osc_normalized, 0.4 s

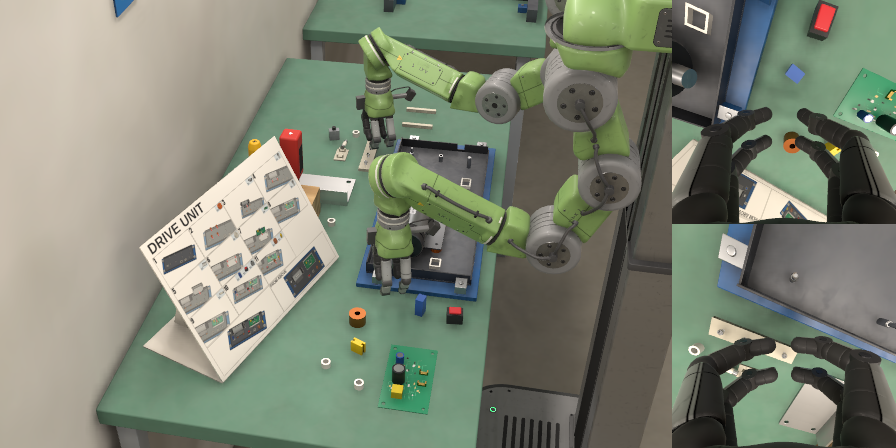R 496 -328 66, -1 0 -100, -43 90 1, 14, tips 18 -15 130, 18 15 130, -18 15 131, -18 -15 131. L 378 192 84, 1 -1 -100, -36 93 -1, 27, tips 18 22 146, 18 -21 146, -18 -22 146, -18 22 146. Base. Camera 179 1515 1246, 18 -77 -61, -98 -21 -2

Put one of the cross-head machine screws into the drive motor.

[0.046, -0.138, -0.080, 0.007, -0.017, -0.093, 0.77, 0.000, 0.000, 0.000, 0.000, 0.000, 0.000, 0.000, 0.000, 0.000, 0.000, 0.000, 0.000, 0.000, 0.000, 0.000, 0.000, 0.000, 0.000, 0.57, 0.000, 0.000, 0.000, 0.000, 0.000, 0.000, 0.000, 0.000, 0.000, 0.000, 0.000, 0.000, 0.000, 0.000, 0.000]
